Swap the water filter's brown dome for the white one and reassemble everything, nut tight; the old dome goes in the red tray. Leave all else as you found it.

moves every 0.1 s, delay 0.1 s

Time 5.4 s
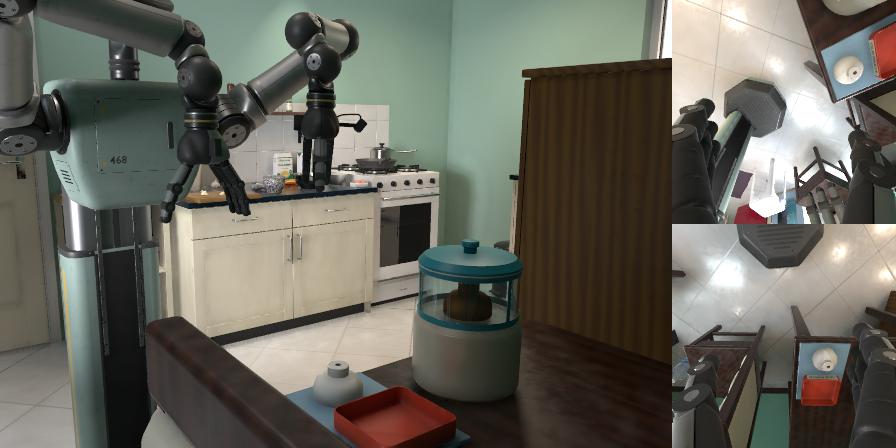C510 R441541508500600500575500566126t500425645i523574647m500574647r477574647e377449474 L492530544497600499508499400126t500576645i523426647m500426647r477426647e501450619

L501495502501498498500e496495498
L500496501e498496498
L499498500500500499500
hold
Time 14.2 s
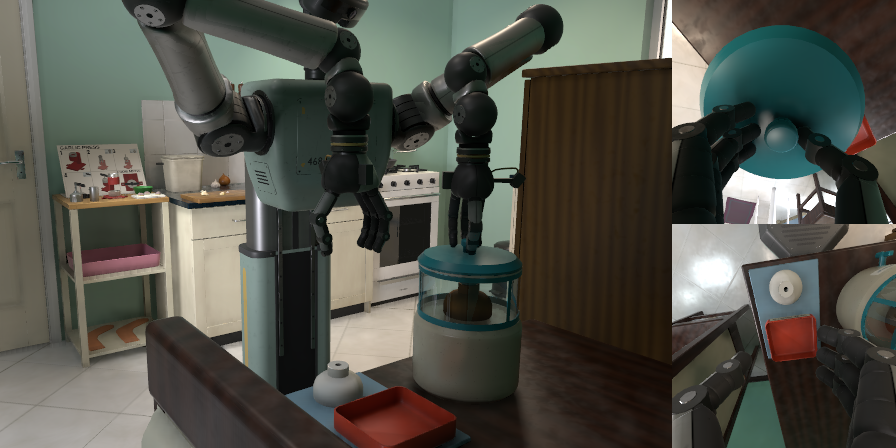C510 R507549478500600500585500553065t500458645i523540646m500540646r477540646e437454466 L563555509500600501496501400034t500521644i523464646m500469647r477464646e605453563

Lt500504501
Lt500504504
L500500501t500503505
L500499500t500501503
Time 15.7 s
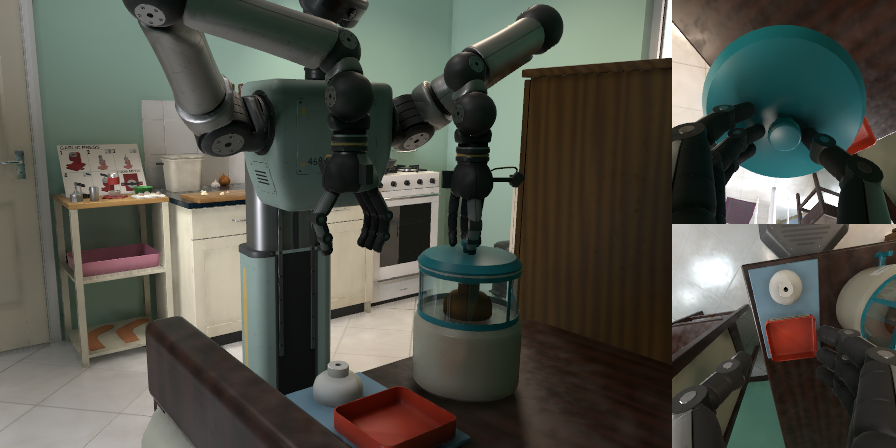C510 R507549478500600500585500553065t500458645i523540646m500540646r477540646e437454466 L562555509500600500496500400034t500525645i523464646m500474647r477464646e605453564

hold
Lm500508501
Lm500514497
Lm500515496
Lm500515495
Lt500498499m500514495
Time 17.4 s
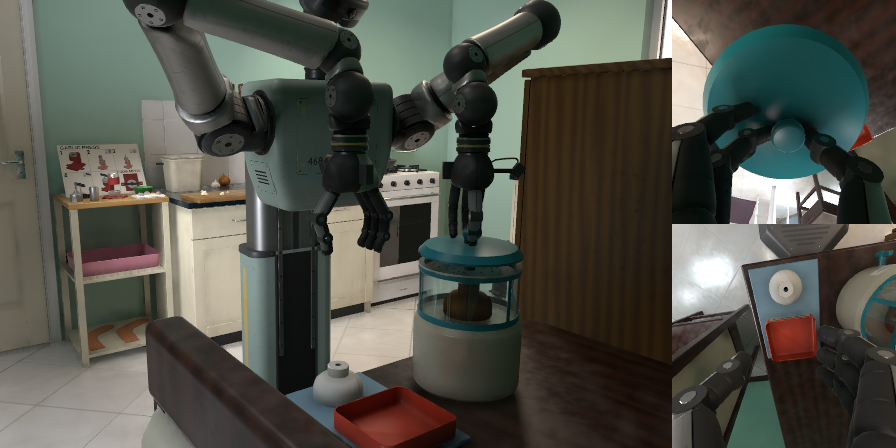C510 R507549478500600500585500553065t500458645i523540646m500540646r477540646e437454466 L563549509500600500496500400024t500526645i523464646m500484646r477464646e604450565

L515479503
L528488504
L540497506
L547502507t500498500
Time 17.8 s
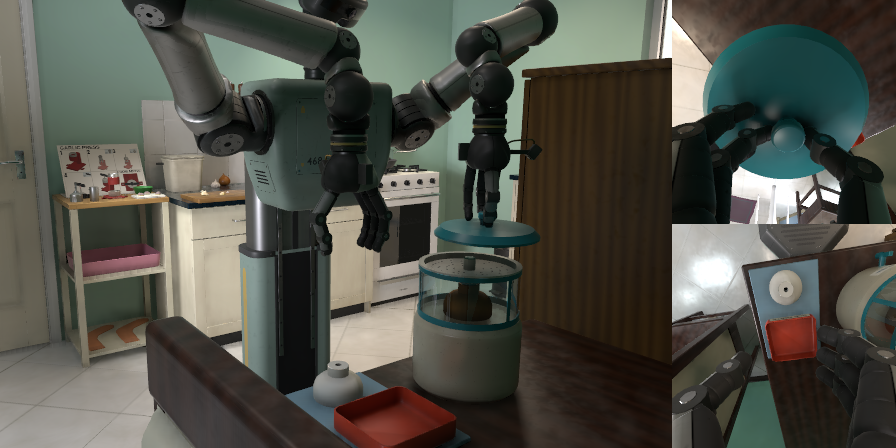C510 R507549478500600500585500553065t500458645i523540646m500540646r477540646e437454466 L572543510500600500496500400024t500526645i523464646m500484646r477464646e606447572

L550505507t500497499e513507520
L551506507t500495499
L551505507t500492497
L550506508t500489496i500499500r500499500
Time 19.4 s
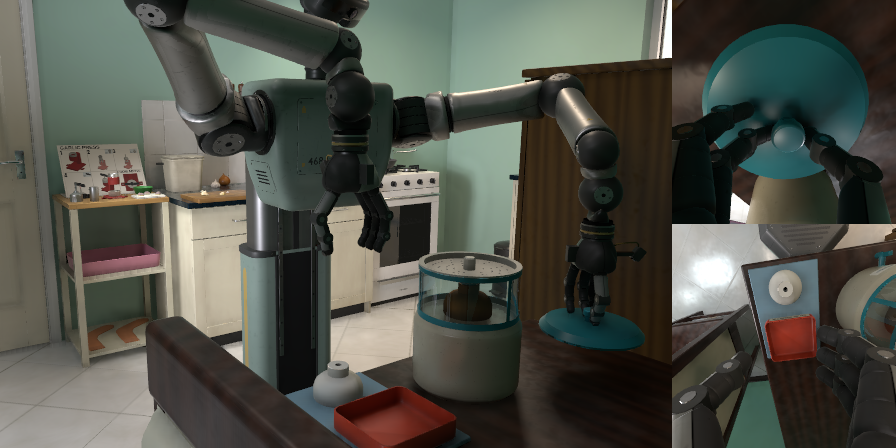C510 R507549479500600500585500553065t500458645i523540646m500540646r477540646e437454466 L625594517500600500496500400024t500526645i523463646m500484646r477463646e627485583

L501532501t500497498
L500517500t500495498
Lt500492497i500499500
L498498501500500499500t500488497
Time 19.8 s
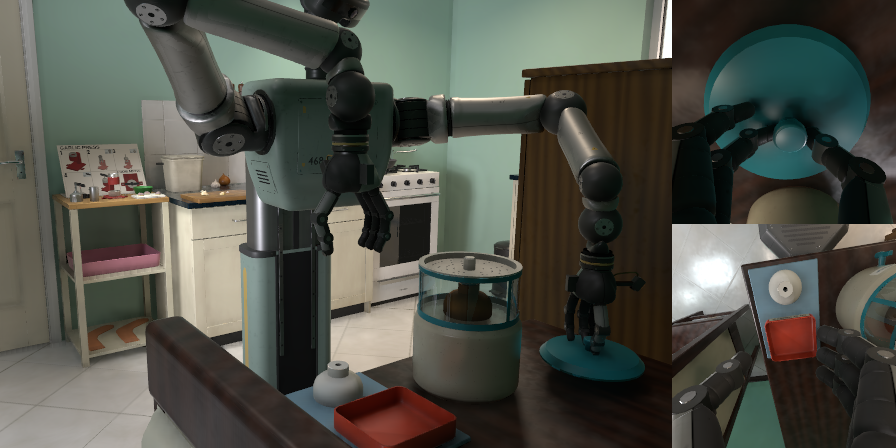C510 R507549479500600500585500553065t500458645i523540646m500540646r477540646e437453466 L626606517500600500496500400025t500528645i523464646m500485646r477464646e628495581

L498498501t500486496
L499500500
L499510500
L499519501t500497500
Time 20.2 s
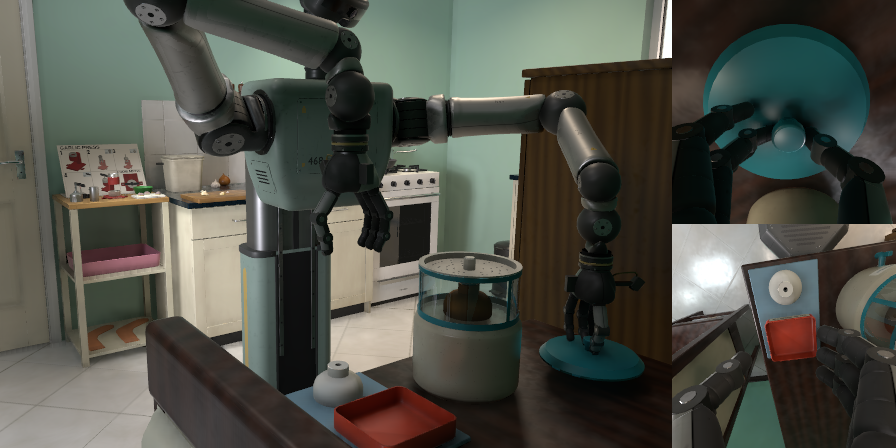C510 R507549479500600500585500553065t500458645i523540646m500540646r477540646e437453466 L626607517500600500496500400024t500526645i523463646m500484646r477463646e628495580

L499519501t500495500
L500513500t500494500
L499505500t500490499
Lt500488498
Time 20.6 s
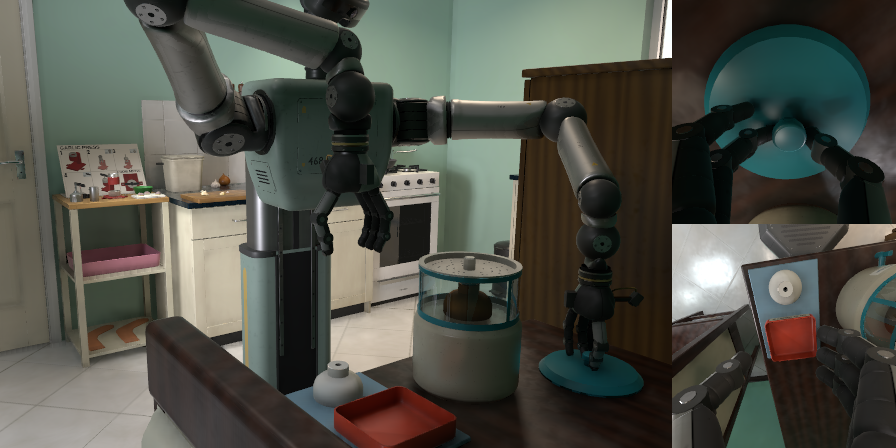C510 R507549479500600500585500553065t500458645i523540646m500540646r477540646e437453466 L626614517500600500496500400025t500527646i523463646m500485646r477463646e627499578

L499501502t500486497
hold
Lt500511500m500493500
Lt500517499m500493499
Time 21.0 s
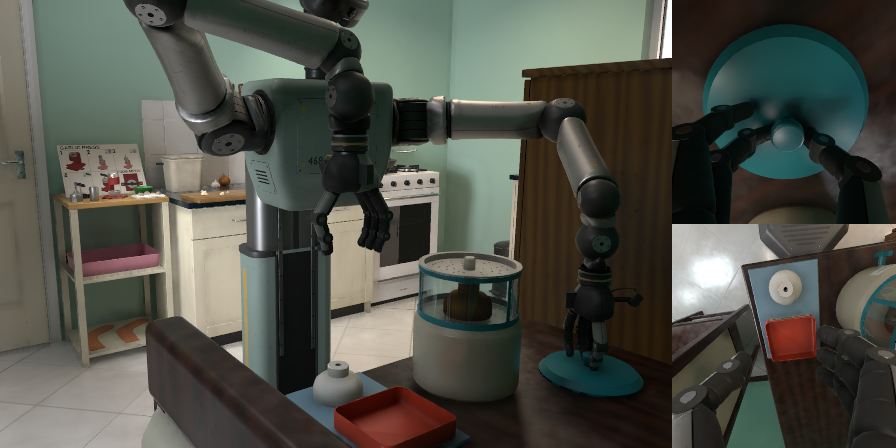C510 R507549478500600500585500553065t500458645i523540646m500540646r477540646e437453466 L626614516500600499496499400024t500525646i523463646m500483647r477463646e628499579

Lt500518499m500494498
Lt500519498m500491499
Lt500516498m500489501
Lt500501500
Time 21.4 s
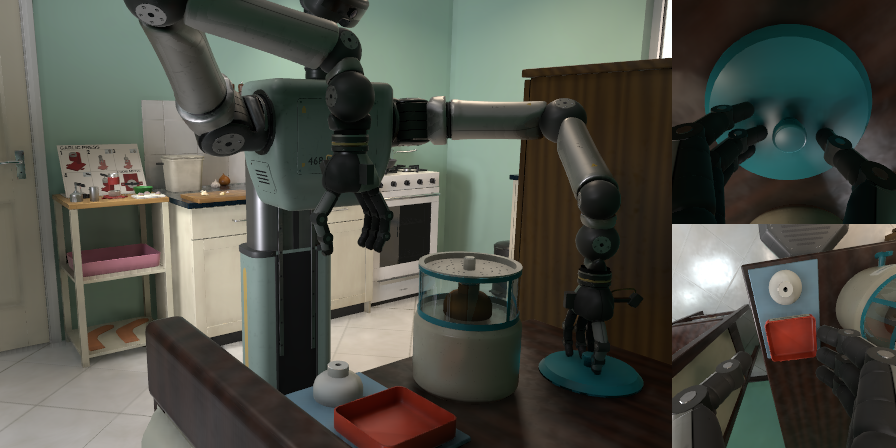C510 R507549479500600500585500553065t500458645i523540646m500540646r477540646e437454466 L626614517500600500496500400052t500544644i523463646m500474645r477463646e627499578

Lt500492501m500495501
Lt500489502m500496501
Lt500491501m500496501
Lm500495501
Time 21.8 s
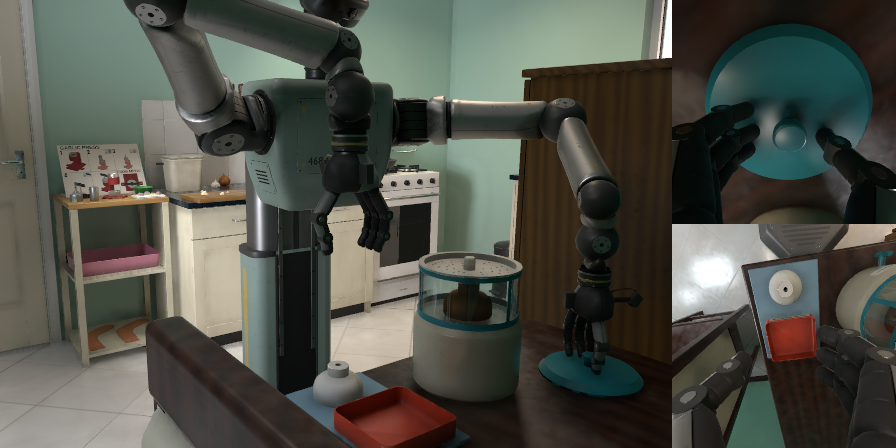C510 R507549479500600500585500553065t500458645i523540646m500540646r477540646e437453466 L625614517500600500496500400054t500540645i523463646m500468646r477463646e627499578

Lt500496500
L499500501t500495500m500499500
Lt500494500m500502500
L499498501m500504499
L499487501m500505499
L498473500t500499500m500502500
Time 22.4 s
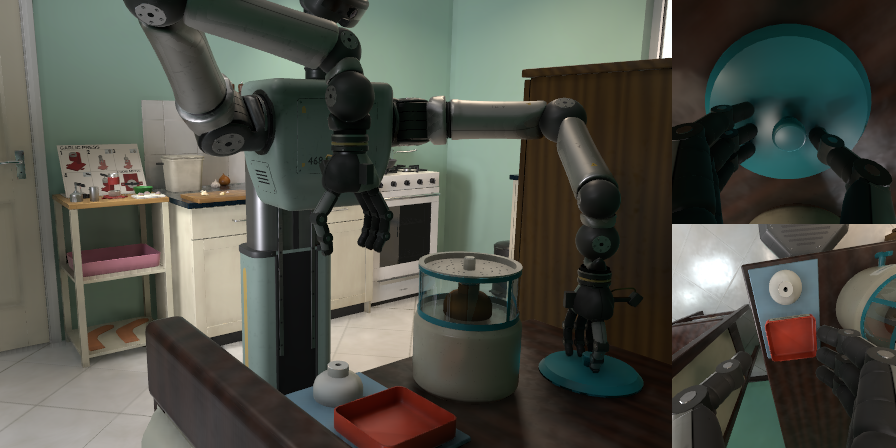C510 R507549479500600500585500553065t500458645i523540646m500540646r477540646e437453466 L625614517500600500496500400049t500534646i523463646m500467647r477463646e627499578

L493460499t500502500m500499500
L488453500
L483450499t500502499m500499500e499475507
L479449498e497475503
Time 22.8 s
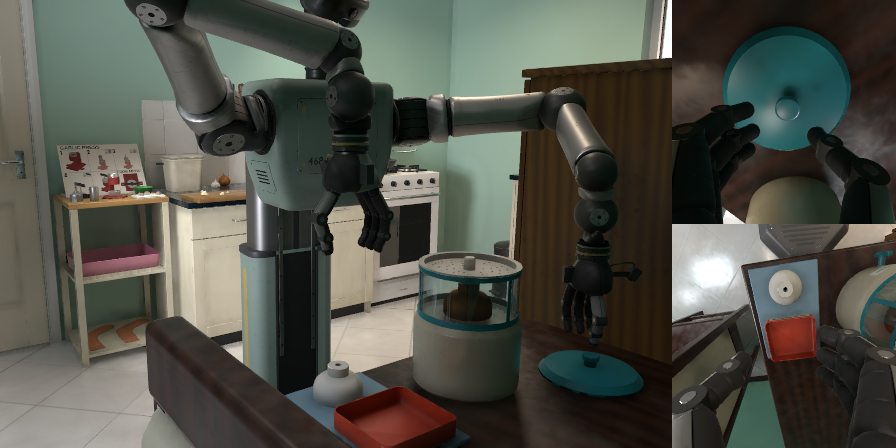C510 R507549479500600500585500553065t500458645i523540646m500540646r477540646e437453466 L623599517501600500496500400048t500533646i523463646m500468646r477463646e628492582

L477451498e496477500
L476451498e495476499
L475451498e491468496
L473452497e488462496
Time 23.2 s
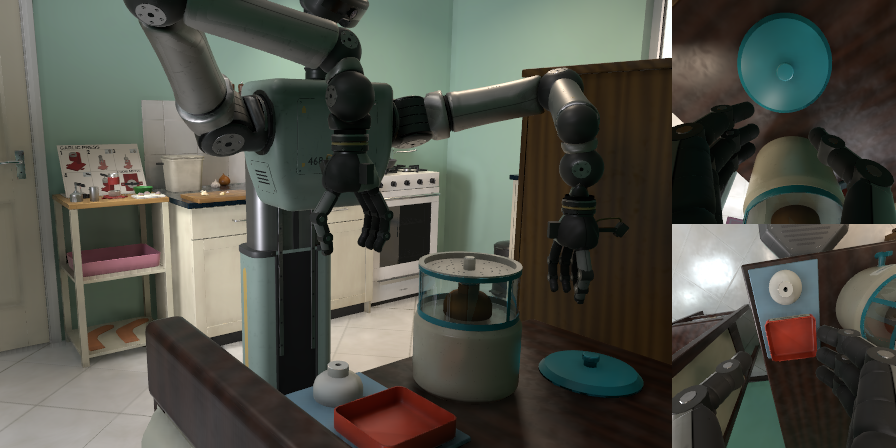C510 R507549478500600500585500553065t500458645i523540646m500540646r477540646e437453466 L614577516501600500496500400049t500534645i523463646m500468646r477463646e627481584

L471454497e486463495
L467457497e484465494
L460465497e482468490
L454473496e484475486
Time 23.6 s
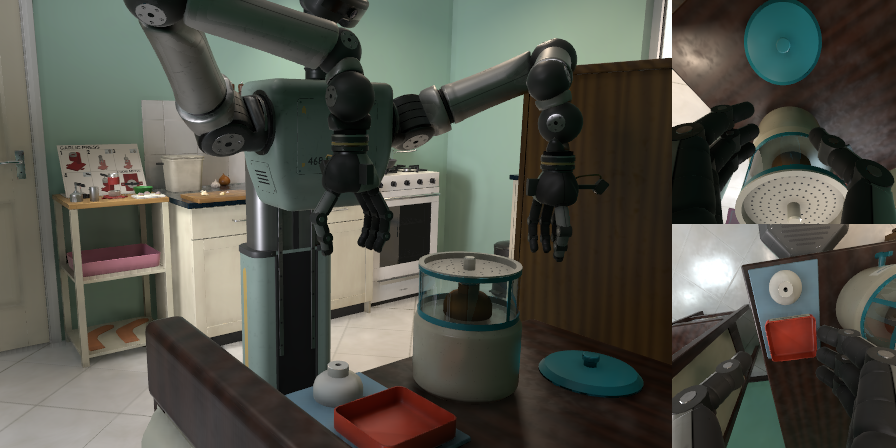C510 R507549479500600500585500553065t500458645i523540646m500540646r477540646e437454466 L601557514501600500496500400049t500534645i523463646m500468646r477463646e621465583

L451479495500500501500e484480482
L449481495e479476482
L451482496e477477482
L454484496e480484482
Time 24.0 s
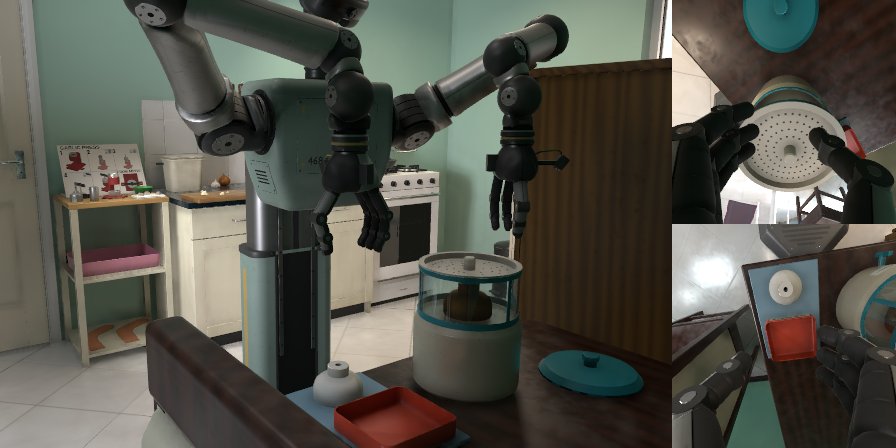C510 R507549478500600500585500553065t500458645i523540646m500540646r477540646e437454466 L581547512501600500496500400049t500534645i523463646m500468646r477463646e612453576

L463493497
L474503498
L485513499
L493519500
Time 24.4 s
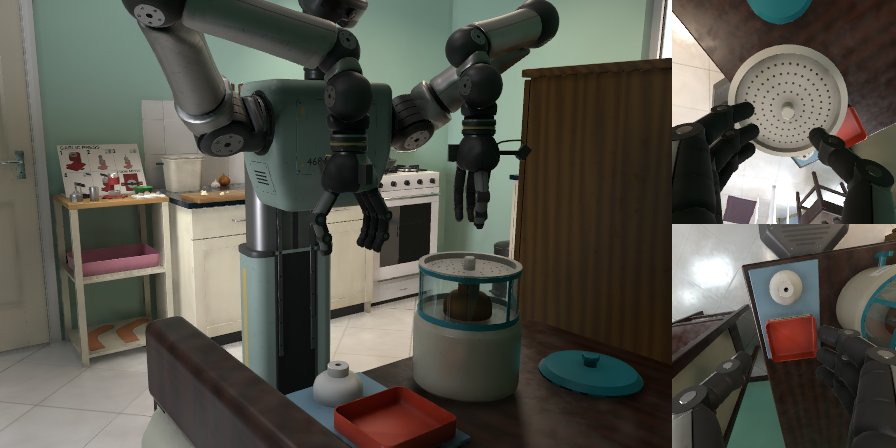C510 R507549478500600500585500553065t500458645i523540646m500540646r477540646e437454466 L564544510501600500496500400049t500534645i523463646m500468646r477463646e605449569

L498513501
hold
hold
L500509502
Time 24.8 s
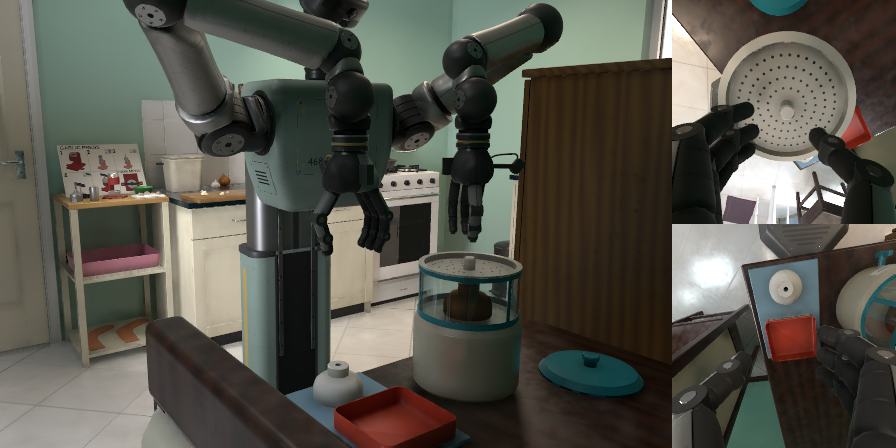C510 R507549478500600500585500553065t500458645i523540646m500540646r477540646e437454466 L562549510500600500496500400049t500534645i523463646m500468646r477463646e606452566

L501519501
L501524501
L501524501e501511489
L500521502
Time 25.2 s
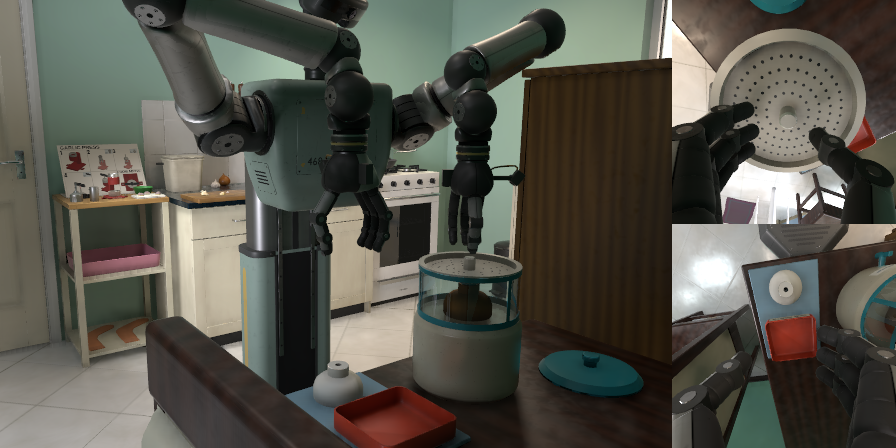C510 R507549478500600500585500553065t500458645i523540646m500540646r477540646e437454466 L563556510500600500496500400049t500534645i523463646m500468646r477463646e607455563

L499514501
L499507501
hold
hold
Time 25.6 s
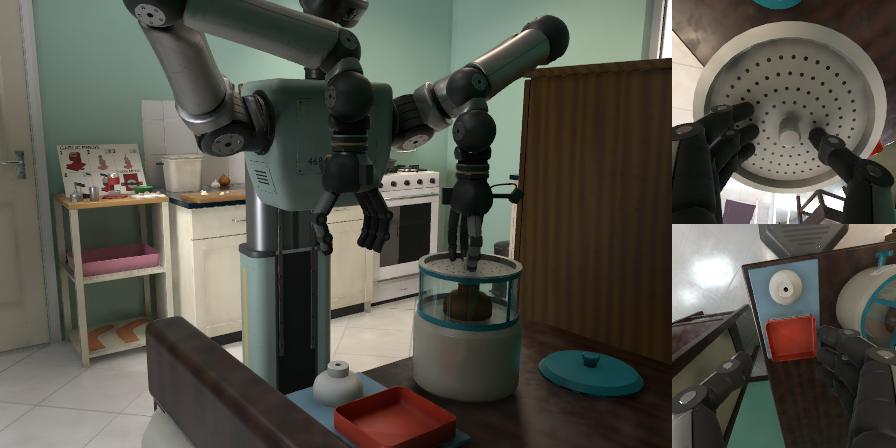C510 R507549478500600500585500553065t500458645i523540646m500540646r477540646e437454466 L563563510500600500496500400049t500534645i523463646m500468646r477463646e608458560

hold
Lt500487500m500507502
Lm500514497
Lm500515497
Lm500515496
